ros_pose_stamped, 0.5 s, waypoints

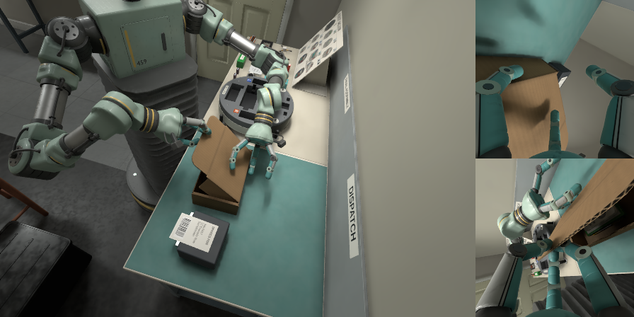R 489 -41 211, 29 81 -51, -46 -35 -82, 0, tips 0 -12 146, 4 2 146, -7 2 146. L 632 35 123, 51 -67 -54, 85 27 46, 110, tips 0 63 147, 54 -32 147, -55 -31 147. Base. Camera 863 -299 710, -40 45 -80, 63 76 11
right_pose: {position: {x: 0.4888, y: -0.0410, z: 0.2113}, orientation: {x: -0.821, y: 0.283, z: -0.009, w: 0.496}}
right_gripper: {position: 0.0000}
right_thumb: {thumb_x: 0.0000, thumb_y: -0.0123, thumb_z: 0.1457}
right_index: {index_x: 0.0040, index_y: 0.0024, index_z: 0.1459}
right_middle: {middle_x: -0.0066, middle_y: 0.0019, middle_z: 0.1458}
left_pose: {position: {x: 0.6321, y: 0.0354, z: 0.1234}, orientation: {x: 0.599, y: 0.642, z: -0.081, w: 0.472}}
left_gripper: {position: 0.1098}
left_thumb: {thumb_x: 0.0000, thumb_y: 0.0628, thumb_z: 0.1471}
left_index: {index_x: 0.0544, index_y: -0.0319, index_z: 0.1470}
left_middle: {middle_x: -0.0547, middle_y: -0.0313, middle_z: 0.1467}
base: {forward: 0.0000, left: 0.0000, turn_left: 0.000}

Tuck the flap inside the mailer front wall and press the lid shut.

right_pose: {position: {x: 0.4777, y: -0.0491, z: 0.1809}, orientation: {x: -0.765, y: 0.221, z: -0.079, w: 0.599}}
right_gripper: {position: 0.0046}
right_thumb: {thumb_x: 0.0000, thumb_y: 0.0009, thumb_z: 0.1382}
right_index: {index_x: -0.0143, index_y: -0.0086, index_z: 0.1324}
right_middle: {middle_x: 0.0115, middle_y: -0.0067, middle_z: 0.1334}
left_pose: {position: {x: 0.6268, y: 0.0308, z: 0.1230}, orientation: {x: 0.603, y: 0.639, z: -0.080, w: 0.471}}
left_gripper: {position: 0.1103}
left_thumb: {thumb_x: 0.0000, thumb_y: 0.0629, thumb_z: 0.1470}
left_index: {index_x: 0.0544, index_y: -0.0325, index_z: 0.1470}
left_middle: {middle_x: -0.0538, middle_y: -0.0313, middle_z: 0.1468}
base: {forward: 0.0000, left: 0.0001, turn_left: 0.000}
